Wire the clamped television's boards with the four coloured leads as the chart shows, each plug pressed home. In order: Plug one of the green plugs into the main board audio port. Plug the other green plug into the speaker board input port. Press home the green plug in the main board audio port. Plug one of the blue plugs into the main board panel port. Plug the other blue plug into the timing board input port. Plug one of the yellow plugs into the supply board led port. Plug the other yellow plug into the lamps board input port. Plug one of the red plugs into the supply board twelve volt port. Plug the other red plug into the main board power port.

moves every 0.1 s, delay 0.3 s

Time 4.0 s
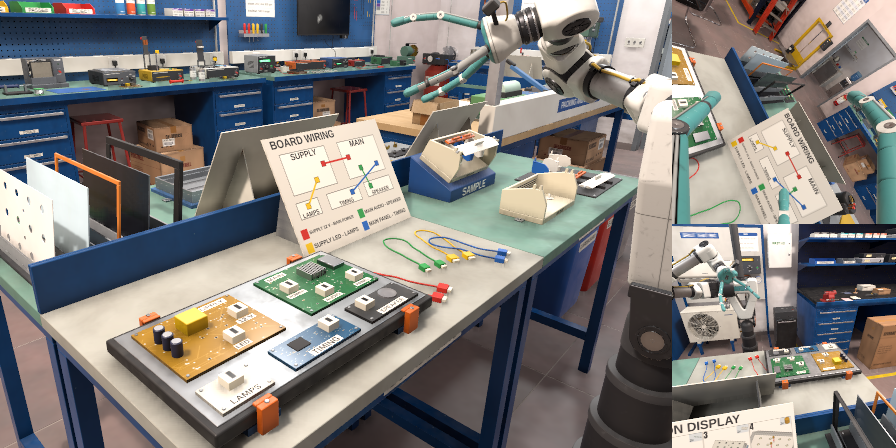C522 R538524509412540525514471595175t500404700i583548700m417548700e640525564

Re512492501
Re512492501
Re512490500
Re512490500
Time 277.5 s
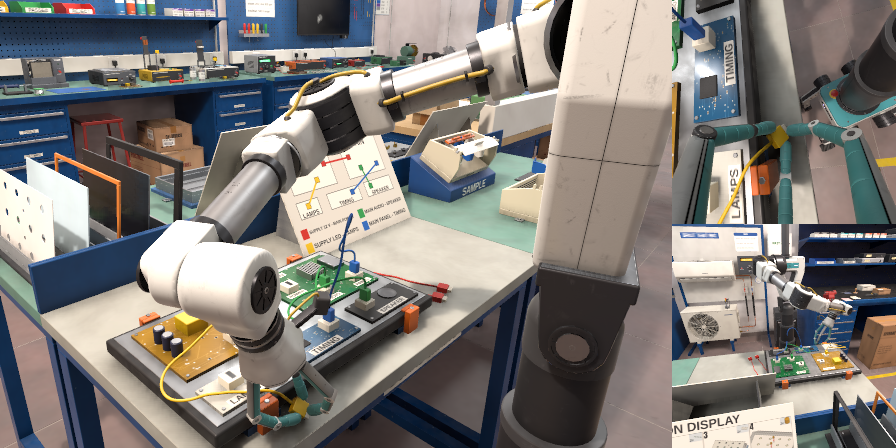C522 R493627393523588541517538409018t500481698i509506696m487510698e500535445

Rt500501499
Rm501499499
hold
hold
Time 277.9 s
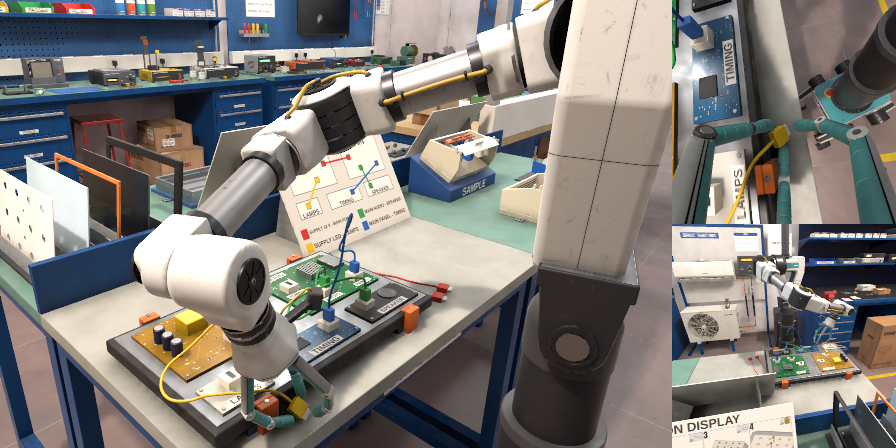C522 R493627394525589538516535408031t500478700i518511699m480512700e501535447

R500499499i499499500m501499500
R499498500t500508498i490494497m510494497
Rt500502500i498499500m501499500
Rt500505499i494497498m506496498
R500499499t500514495i484491493m517488493
Rt500520492i477487489m524484489
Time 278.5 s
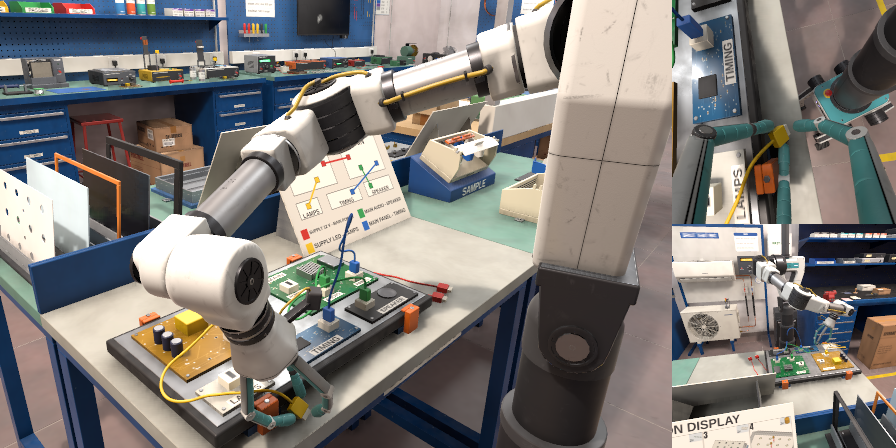C522 R492627394526589538516535408024t500480699i515509699m484509699e501535447

R500499498t500516494i486492494m518484492
R501497498t500512497i496498500m513485495
R502495497t500509498i500500501m509486496
R502493497t500508499i501501502m507486496
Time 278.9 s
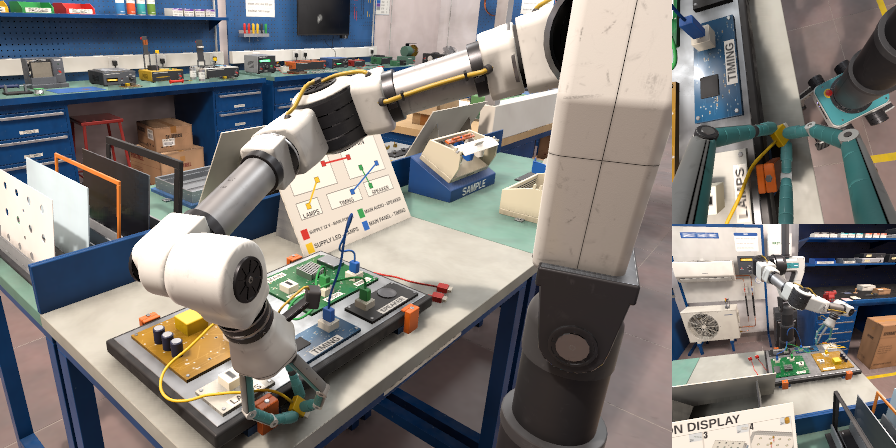C522 R492626394526589538516535408011t500484698i503502694m488511698e501535447

R503491497t500505499i504503502m504488497
R503489497t500504499i506505503m502491498
R503491497t500503500i505502502m501494499
Rt500503499i503501501m501495499
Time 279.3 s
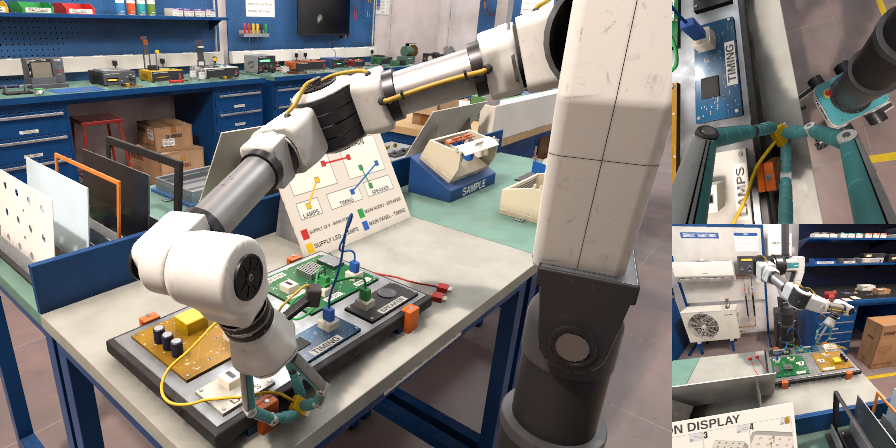C522 R492625394526589538516535408012t500483698i504502695m488510699e501535447

Ri502500500
Rt500503499i502501500m501497499
Rt500502500i502501501
Rt500503499i501500500m502496499
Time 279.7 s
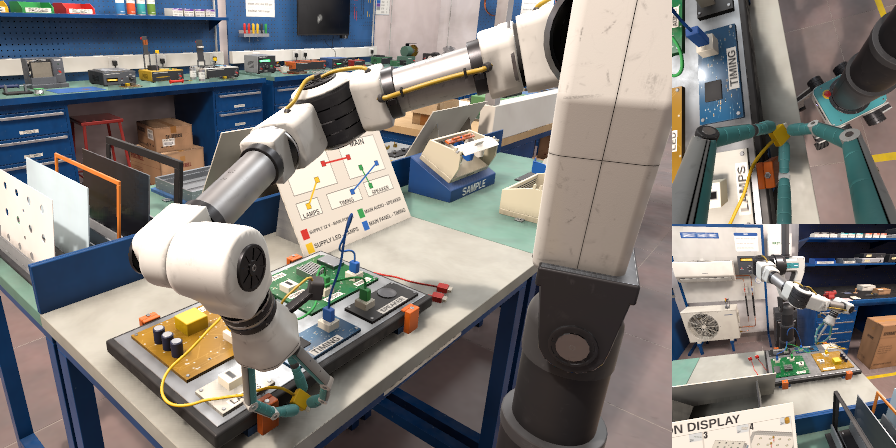C522 R493623393526589538516535408018t500481699i510506698m485509699e500533447

R500498499t500509497i493496497m510492496
R500496499t500518494i482489492m521486491
R500492499t500525490i473485486m531479484
R500487499500499501500t500525491i479488490m529476484
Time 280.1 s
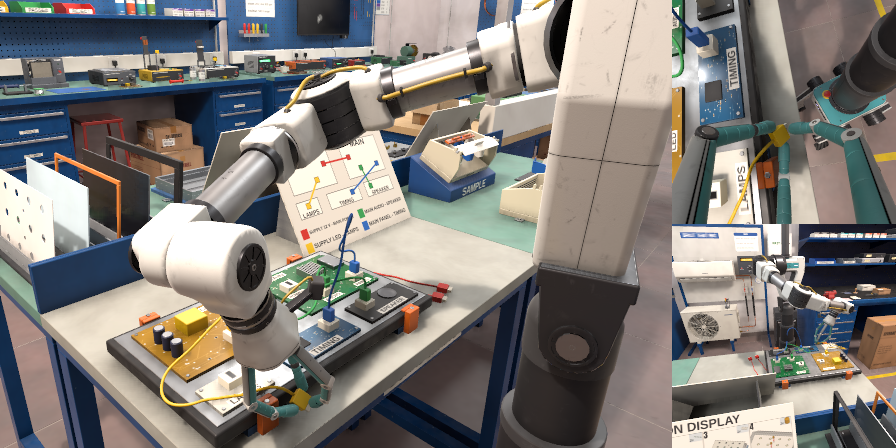C522 R493623393526589538516535408020t500482699i511506698m485509699e500533447

R500483499500496502500t500521492i486492493m525477486
R499480499499492504500t500518494i490495496m522478488
R498480499499487506500
R497482500498482508500m522477488
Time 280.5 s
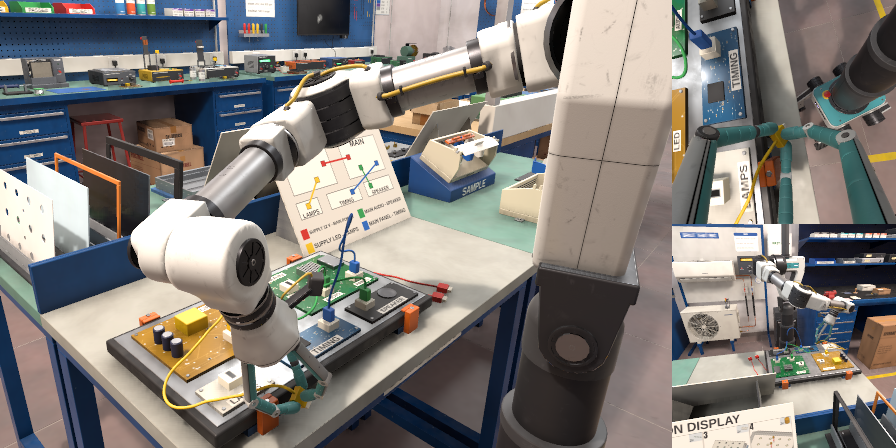C522 R493621393526589538516535408009t500485698i502501694m488511699e500532448

R497484500498481509500
R497488501497483508500
R497490501497485507500i490496496m522476488
R498492501498487506500
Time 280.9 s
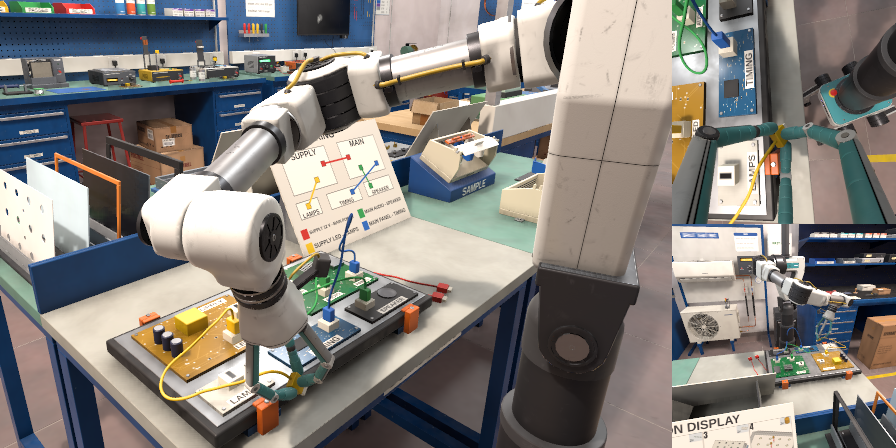C522 R491614393513591539528534410010t500484698i502501694m487510699e499525450

R498493500498488505500m521475487
R498493500498488505500
R497493501497488505500
R497493501497488505500i491497497m522475487
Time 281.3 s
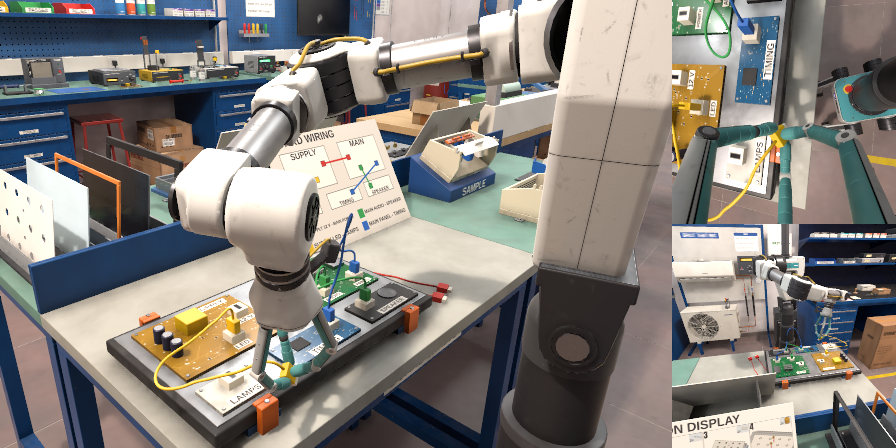C522 R489612394500593537539534414010t500484698i502501694m487510699e498522452

R497494501497488505500
R496495501497488505500
R495496502496488506500i491498497m522474486
R495496502496488505500
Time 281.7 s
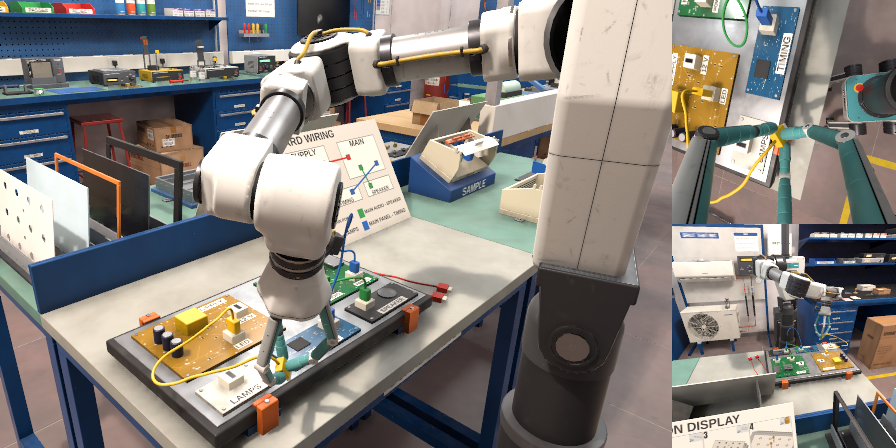C522 R488610394490594534548534419010t500484698i502501694m486509699e499519455

R494497503495487506500i492499497
R492497505494483507500
R490497507493480508500
R489497508492478509500t499520493i493499498m523473486e519485538
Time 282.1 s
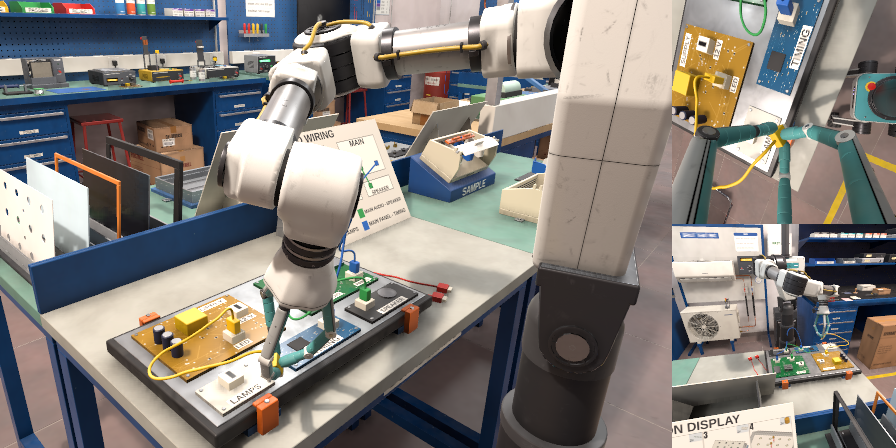C522 R486609395481594528557534425010t500484698i501501694m486509699e500516460

R488497508491477509500
R488497508490477508500
R487497508489478507500i494500498m523473485
R487498509489478507500
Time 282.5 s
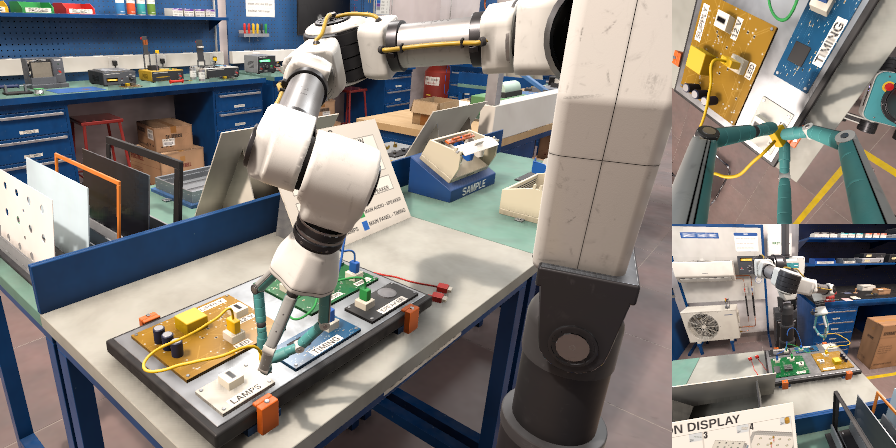C522 R481608396468594515568534435010t500484698i501501694m486509699e504512469

R486498509489478507500e538491545
R486498509488478506500e538489539
R486499508488479505500
R486500508489481504500t499521492i495499499m524472484
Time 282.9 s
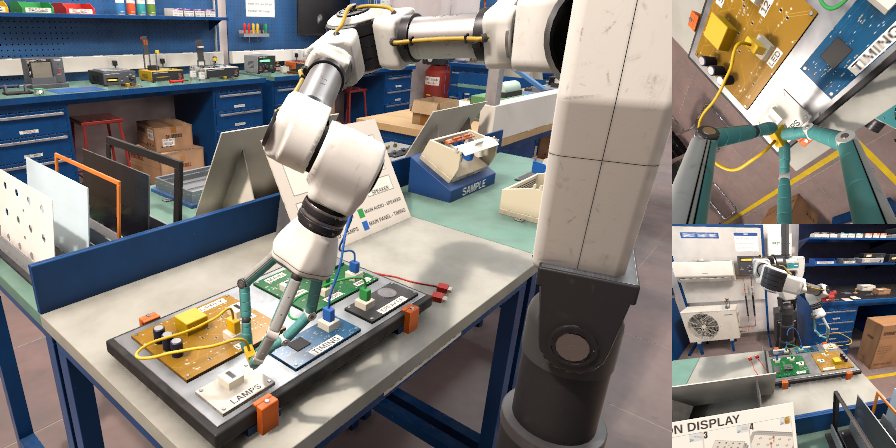C522 R476607398459591495580533450010t500484698i501502694m486509699e514509484

R488502506490484503500t499523491i493498498m526471483
R490504504492488503500t499524491m527470482
R493506502494492502500
R496505501
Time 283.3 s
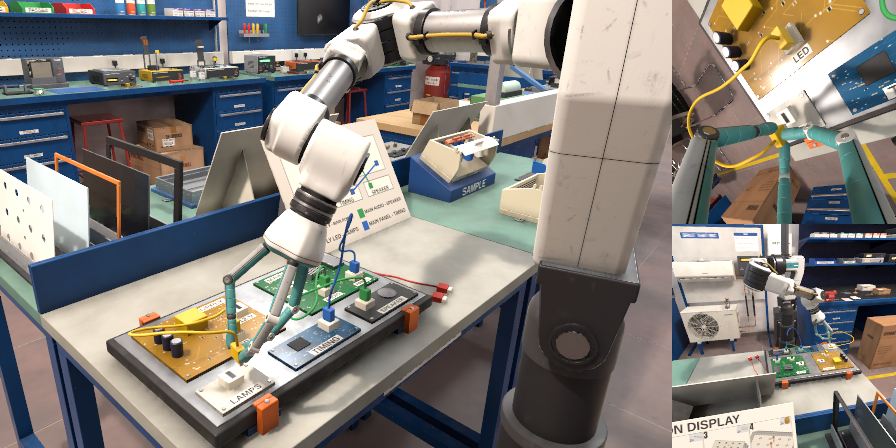C522 R472607399458587474588533467010t500484698i501502695m486509699e524506495

R499504500
R500502499500499500500
hold
hold
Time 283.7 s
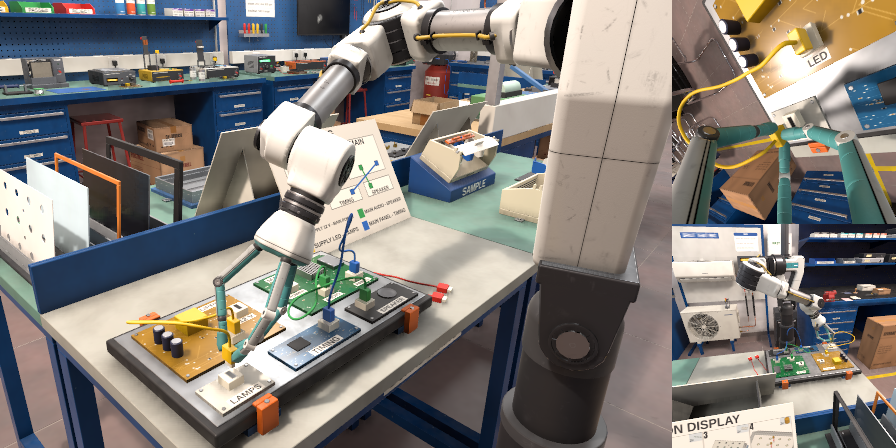C522 R469609400460584463591532474010t500484698i501502695m486509699e529506499

hold
R500503498501499497500t499524490i494498498
R500506498502499495500
R499507498502499495500t499524490i495498498
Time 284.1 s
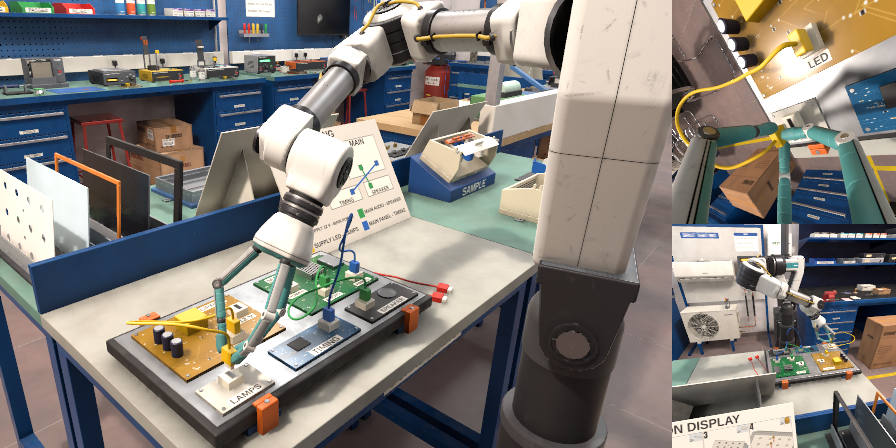C522 R469609400460583462591532475010t500484698i501502695m486509699e529506499

R500505498t499524491m526471483
R500504498t499523492i495498499e497497498
R501504498t499524491m527470482e499501499
R501505499e499500499
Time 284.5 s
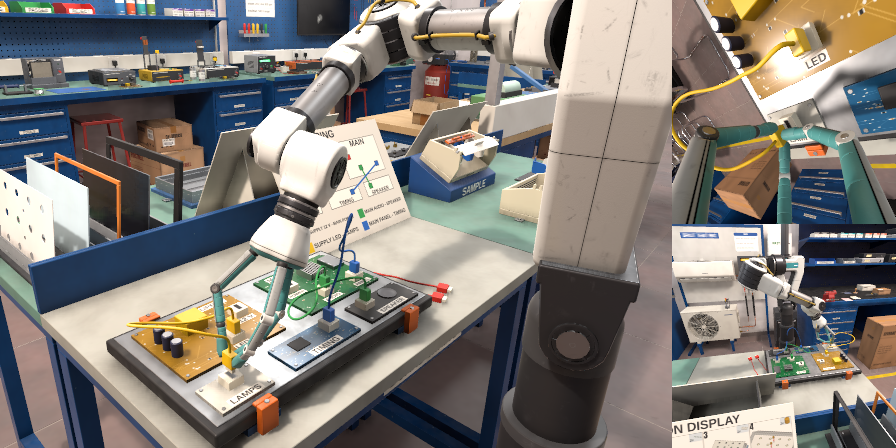C522 R469611400464586463593529476010t500484698i501502695m486509699e526505497

R501505499t499524491e501503501
R500504499t499526490i492496497m530469480
Rt499529488i488494495m533467478
Rt499528489i489494495m531468479
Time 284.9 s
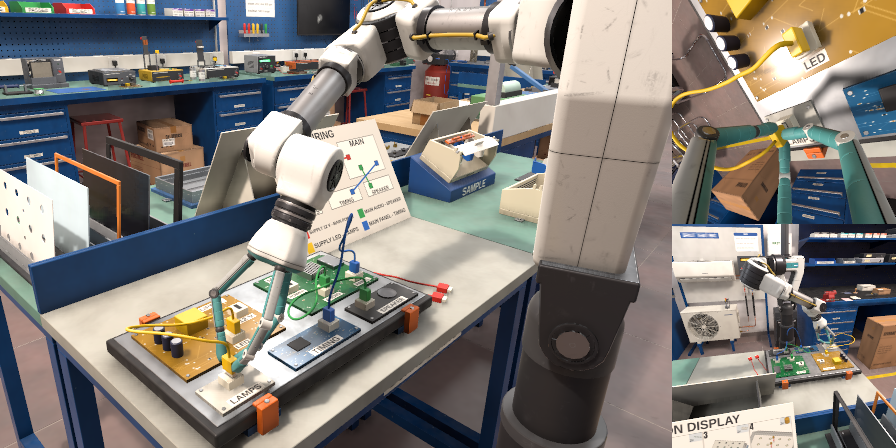C522 R469613400465586463593528476010t500484698i502502695m486509699e525505496

Rt499527489
Rt499527490
Rt499527490i490495496
R500503498t499527489
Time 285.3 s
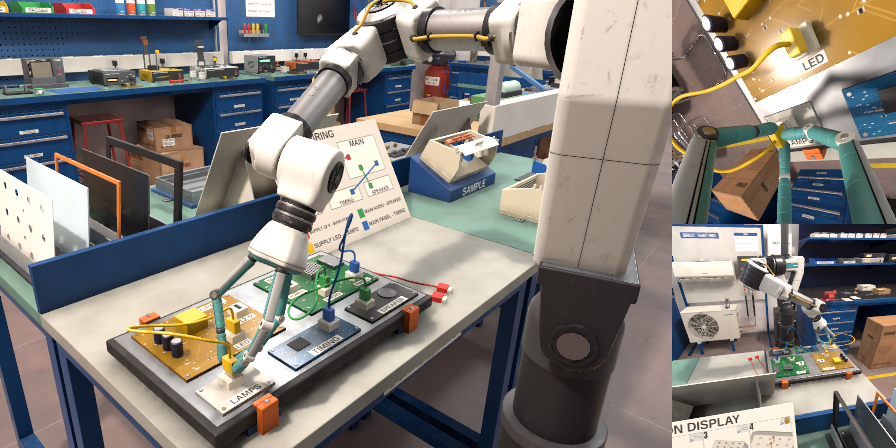C522 R469613400465586463593528476010t500484698i501502695m486509698e525505496

R500504498t499527489i491495496
R500506498t499527489
R500507498501500499500t498527490
R500508498t498527490i492496497m531468479
R500509498t498527490
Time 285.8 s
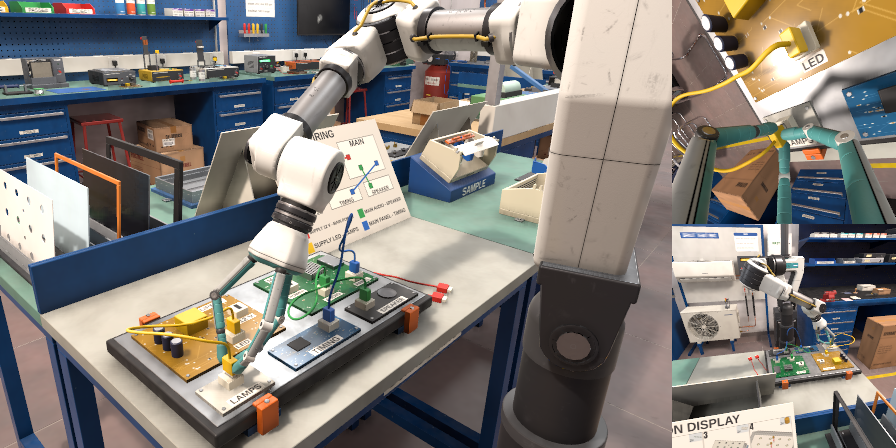C522 R469613400465586463593528476010t500484698i501502695m486509698e525505496

R500510498502500499500t498527489i493496498m531468479
R500511498t498527489
R500508498t498527489
Rt498527489
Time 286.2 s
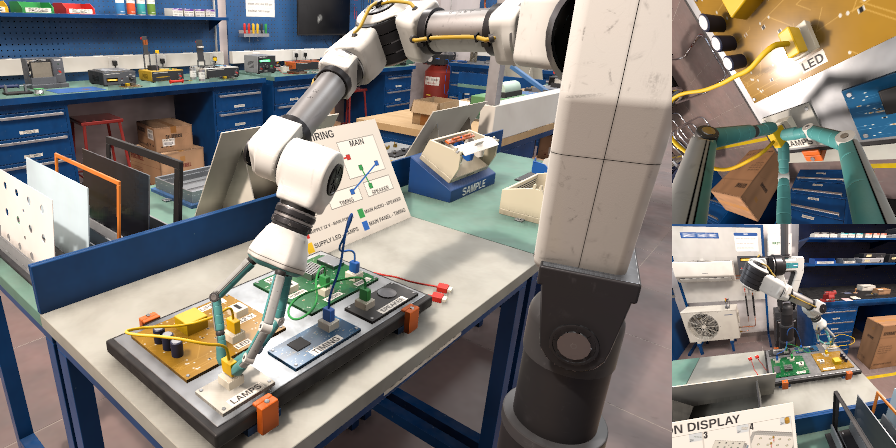C522 R469614400465586463593528477010t500484698i501501694m486508698e525506496

Rt498528489
Rt498528489
Rt498528489i494497498
Rt498528489
Rt499521493i495498499m525476486
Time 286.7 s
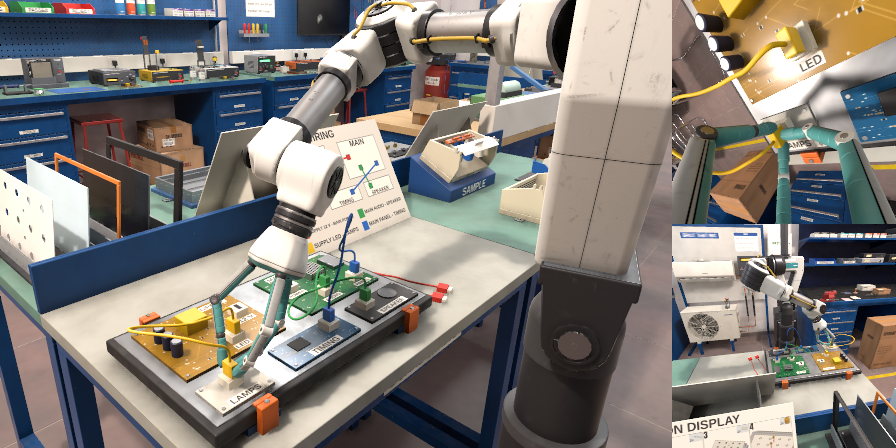C522 R469615400465586464593528477009t500483698i501501694m486508698e525506496

R499502497504500496500t500507498i498499500m509491497
R498498496508500492500t500499500i501500500m500500501
R497496495513501489500t500499500i502501500m499500500
R496494494514501487500t500499500m499500499
R498492495512501489500
R499491496509500491500e483484480
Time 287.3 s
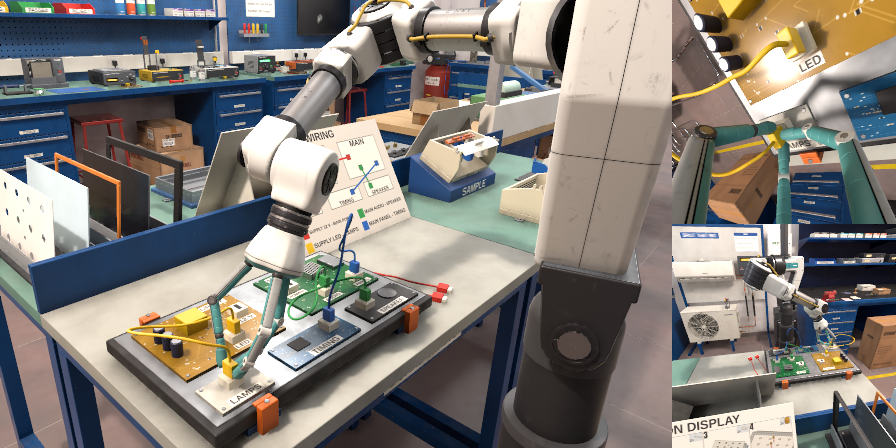C522 R469615400469590468594525478012t500482698i501501694m485509699e522505494

R499489497509500491500e485486481
R499486497510500490500e484485479
R499481497512501487500e481484473
R502476498513502486500m501498500e482481472
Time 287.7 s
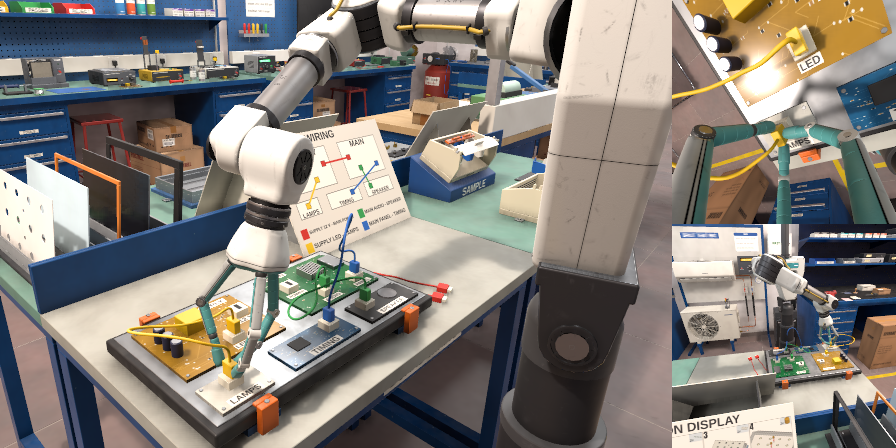C522 R469613400481596482597515480016t500481698i504502695m483510698e513498483

R508469502512506487500i502501501m500499501e488477478
R516462506510509489500t500499501i511506503m499501501e497476490
R524453512507513491500i512507504e509468505
R531448516505516493500t500499501i510506503m499502500
